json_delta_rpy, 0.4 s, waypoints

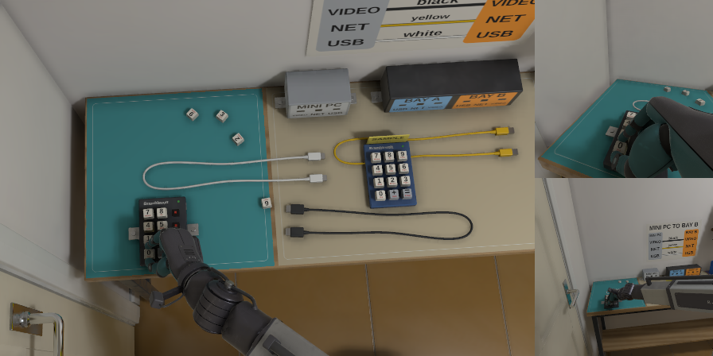R 670 404 38, 22 56 -80, 95 -29 6, 0, tips 15 33 121, 16 63 122, 7 32 70, -8 28 64, -18 31 56. Base. Camera 384 285 1340, 26 -10 -96, -34 -94 1

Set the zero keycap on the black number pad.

{"arm": {"position": {"x": 0.0, "y": 0.0, "z": 0.2}, "grip": 0.09, "thumb": {"thumb_x": 0.0, "thumb_y": -7.3, "thumb_z": 0.0}, "index": {"index_x": -1.0, "index_y": 6.2, "index_z": 0.0}, "middle": {"middle_x": 0.0, "middle_y": 0.0, "middle_z": 4.0}, "ring": {"ring_x": 0.6, "ring_y": 0.0, "ring_z": 2.9}, "little": {"little_x": 0.7, "little_y": 0.0, "little_z": 1.8}}, "base": {"forward": 0.2, "left": 0.0, "turn_left": 0.0}}
